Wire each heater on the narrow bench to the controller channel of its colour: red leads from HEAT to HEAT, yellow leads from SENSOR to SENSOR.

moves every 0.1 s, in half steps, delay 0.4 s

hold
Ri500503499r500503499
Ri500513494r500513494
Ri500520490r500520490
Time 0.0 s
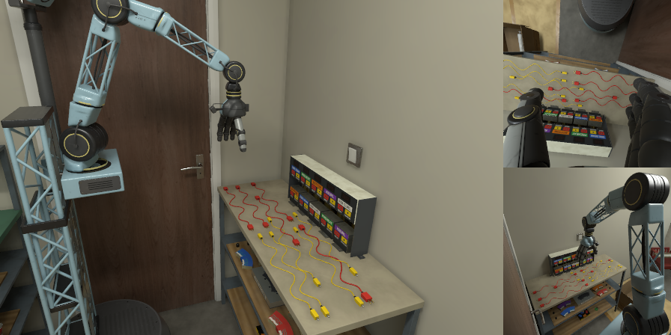C520 R483584564500600500456500590152t500408676i530590678m500590678r470590678e382463544

Ri500528482r500528482
Ri500522485r500522485
Ri500515489r500515489
Ri500508494r500508494
hold
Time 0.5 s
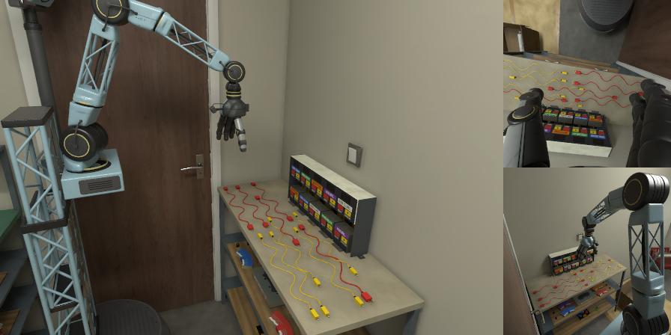C520 R483584564500600500457500590152t500408676i530609669m500590678r470609669e382463544

hold
R500494500t500504500m500497500
R500484500t500507500m500493500
R500478500t500510500m500490500
R500476500t500511500m500489500
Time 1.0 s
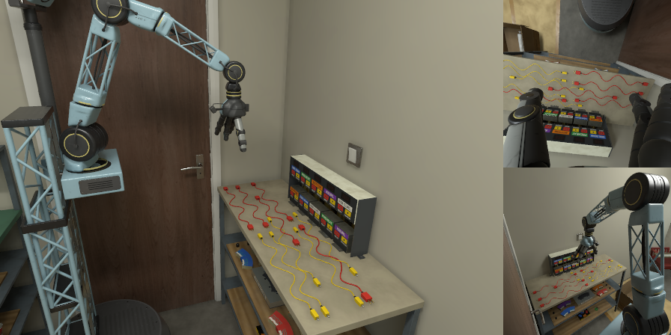C520 R483584564500600500457500590152t500407676i530625657m500590678r470625657e382463544

R500482500t500510499m500490499
Rt500508499m500490499
Rt500506499m500490499
Rt500506500m500489500
